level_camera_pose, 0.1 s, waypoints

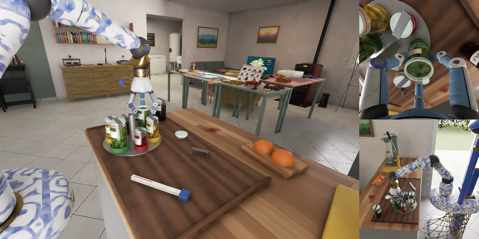R -144 259 702, 0 100 0, 73 0 68, 50, tips 0 -33 146, 28 16 146, -29 16 146. Base. Camera 366, 1 38 93, 100 -3 0
R464565425500600500573500568050t500500500i500500500m500500500 B500500500

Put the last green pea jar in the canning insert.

R464566425501600500574499568035t500517494i479486490m521487491 B501501500
